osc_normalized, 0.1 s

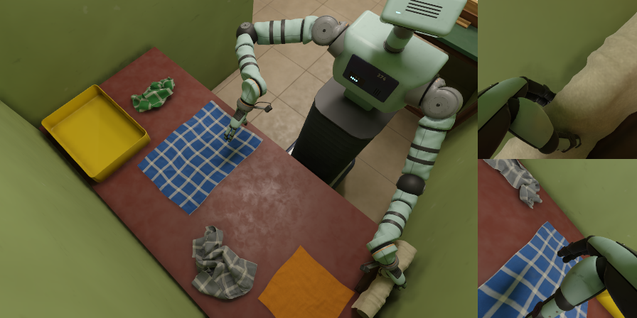R 516 -264 191, 0 -1 -100, 100 0 0, 81, tips 13 -11 103, 18 90 104, 3 90 105. L 542 510 79, 0 16 -99, 0 -99 -16, 40, tips 14 -11 105, 19 -64 105, 4 -64 106. Base. Camera 927 111 1178, -30 -27 -91, -68 73 1

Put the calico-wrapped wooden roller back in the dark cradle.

[0.000, 0.000, 0.000, 0.000, 0.000, 0.000, -1.00, 0.000, 0.000, 0.000, 0.000, 0.000, 0.000, 0.000, 0.000, 0.000, -0.003, 0.022, -0.004, 0.040, -0.007, 0.004, 0.37, 0.000, 0.000, 0.000, 0.000, 0.000, 0.000, 0.000, 0.000, 0.000, 0.000, 0.000, 0.000]
